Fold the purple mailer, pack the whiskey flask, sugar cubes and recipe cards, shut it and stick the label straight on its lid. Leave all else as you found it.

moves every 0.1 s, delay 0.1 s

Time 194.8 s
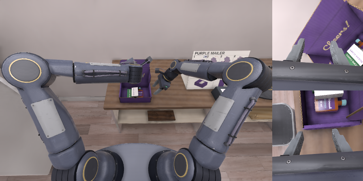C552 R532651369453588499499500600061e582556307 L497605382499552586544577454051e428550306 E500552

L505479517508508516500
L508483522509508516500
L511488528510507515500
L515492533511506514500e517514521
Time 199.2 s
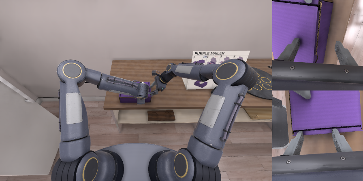C552 R527659373452588499499500600061e580563314 L507663360500590543501543410076e438574328 E500552

R506487499 L499500499499500500500
R510480498501500499500 L495489503496500500500
R516479496502501498497 L489477507494500500500
R527484493504502497500 L484470510493500499500e478492491
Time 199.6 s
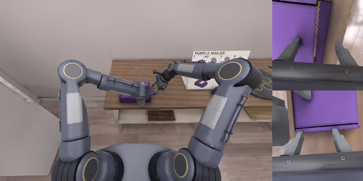C553 R531654372453588500499499600061e581559309 L505661361500591541501541409076e435572326 E500552

R538488491505503496500 L480472510493500499482e475495491
R548493489506503496500 L473478512492500498500
R553496488507503495496 L467484513490500498464
R556497487508503494500 L460489515489500497500
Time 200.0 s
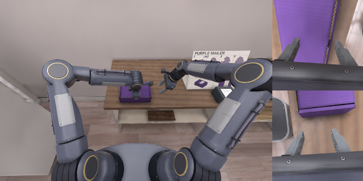C552 R547650369459591509503492600054e588552298 L496651366501595530502530405076e424570322 E500552

R554497488508503494500 L458493515488501496460e468511493
R555497488508503494500 L455494515488501496460e470514494
R555497487508503495495 L456494515488501496460e475515496
R555496487508503495500 L456494515488501497472e480515497
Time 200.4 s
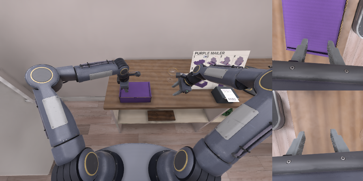C552 R571649364467592521506480598049e593548286 L479648372507599513502513401027e412574319 E500552

R555496487508503494500 L459495514489501497500e486514499
R555497488508503494500 L474497508493501498500e492509500
R555497488508503494496 L490498503
R556497487508502494500
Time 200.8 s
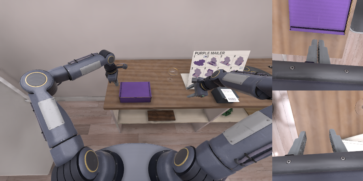C552 R594647359475591533508468594045e597547277 L465646377511599500501500400003e408578318 E500552

R556497487508502494500 L500500499
R557497487509502494500
R556496488509502494496
R555497487508502495500
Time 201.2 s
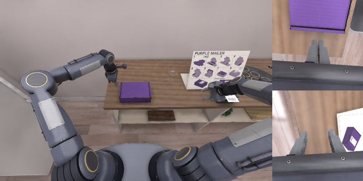C552 R617646354484588545508456590041e601548270 L465646377511599500501500400003e408578318 E500552

R555497488508501495500
R554497488509501494500
R555496487509501494496
R555496487509501494500
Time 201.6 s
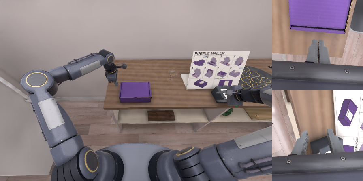C552 R640645350491583555505445583037e607552265 L465646377510599500501500400003e407578318 E500552

R554497488509501494497
R555497488509501494500e524524483
R552496488508500495500e525528479
R534497491505500497500e517521484
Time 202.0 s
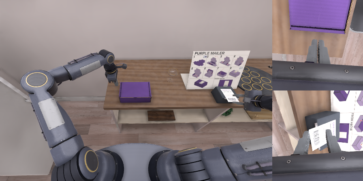C552 R663644345498576565501435576034e616562258 L465646377510599500501500400003e407578318 E500552

R512498496
hold
hold
hold
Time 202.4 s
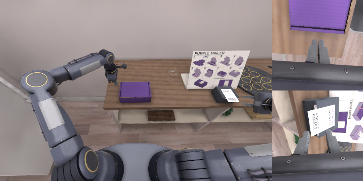C552 R669644343499574567500433574034e618564257 L465646377510599500501500400003e407578318 E500552

hold
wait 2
R498498499
hold
hold
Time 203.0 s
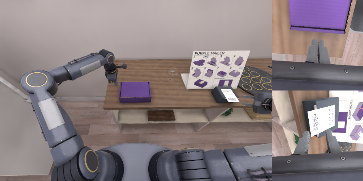C552 R668644343499574567500433574034e618563257 L465646377510599500501500400003e407578319 E500552

hold
R499511501506500499500
R498522502511500499500e521531473
R499527502513501500500e527548461
R500523504513501500500e525555461
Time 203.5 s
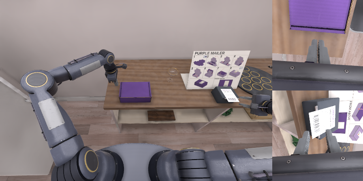C552 R668650344500568574500426568034e624574247 L465646377510599500501500400003e408578318 E500552

R500517510511500499500e518550474
R500513515509500499500e514542489
R499505518506500500500e509527502
R498499518e505515507
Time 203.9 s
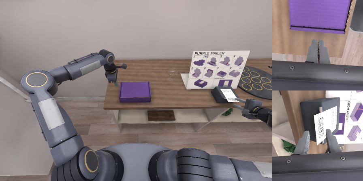C552 R668657349500557582500418557034e630591241 L465646377510599500501500400003e407578319 E500552

R499496511
R499498503
hold
R499499499500500500466
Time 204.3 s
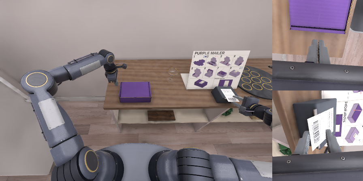C552 R668656353500556583500417556034e631592243 L465646377510599500501500400003e407578319 E500552

hold
hold
hold
hold
hold
